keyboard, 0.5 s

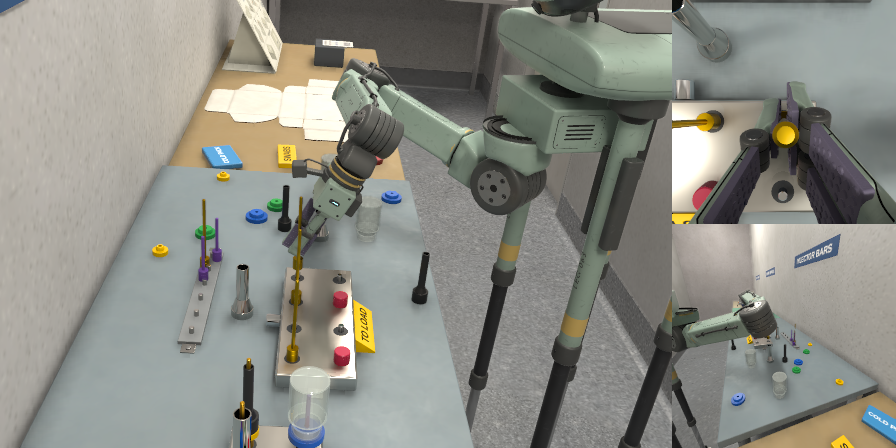R -21 621 1072, -47 88 0, -1 0 100, 4. Base. Camera 715, 3 47 88, 100 -7 0

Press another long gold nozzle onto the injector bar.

> d1 f4 s2 j1 x4
